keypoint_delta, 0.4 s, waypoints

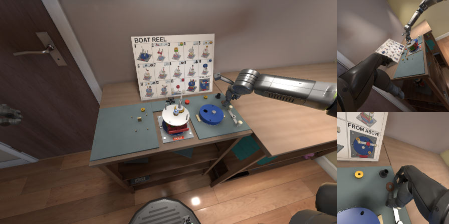R 320 443 471, -3 100 2, 48 0 87, 26, tips 16 18 107, 16 75 108, 6 43 74, -10 40 66, -21 39 59. L -406 277 148, 39 87 31, -68 50 -53, 96, tips 15 12 123, 21 -106 124, 4 -106 125, -13 -107 122, -28 -104 102. Base. Head -13 40. Camera 463, 3 75 66, 100 -4 0

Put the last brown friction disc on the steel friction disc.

R499517500502499503498499496t500500500m500500500r500500499l500500499 L500500500 E499500
